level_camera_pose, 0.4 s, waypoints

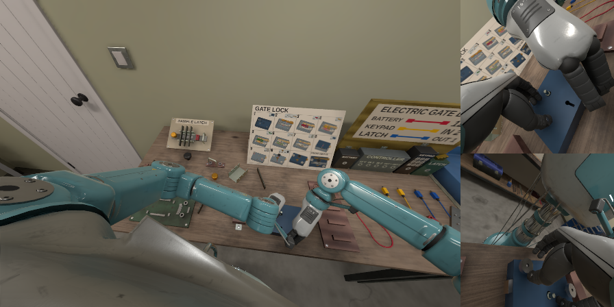R 222 565 147, -1 100 1, -72 0 -70, 36, tips 8 22 124, 21 73 125, 4 74 125. L 154 570 214, 1 100 0, -59 1 -81, 37, tips 19 -21 124, 21 -73 126, 4 -73 125. Base. Camera 620, 0 75 67, 100 0 0
R556641287499600501428500430036t500500500i500500500m500500500 L539643303501600500441501419037t500500500i500500500m500500500 B500500500

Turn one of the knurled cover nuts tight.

R557642279499600500437500423042t509496501 L538646303499600500441500419040t496502500i500498501m500499501
